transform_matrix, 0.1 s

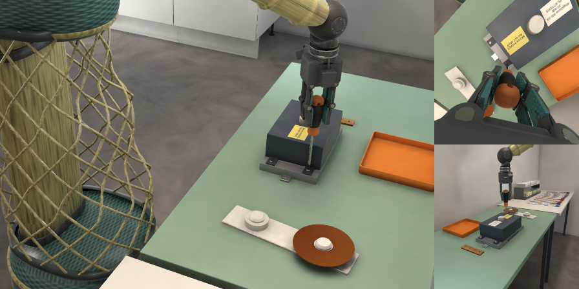R 832 -154 1012, 1 0 -100, 81 59 1, 30. Camera 1088 -1362 1701, -32 78 -54, 92 40 3
matrix: -0.589 0.808 0.009 0.832 0.808 0.589 -0.002 -0.154 -0.007 0.006 -1.000 1.012; gripper: 0.030

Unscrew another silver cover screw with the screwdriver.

matrix: -0.471 0.882 0.008 0.832 0.882 0.471 -0.003 -0.153 -0.006 0.006 -1.000 1.007; gripper: 0.021
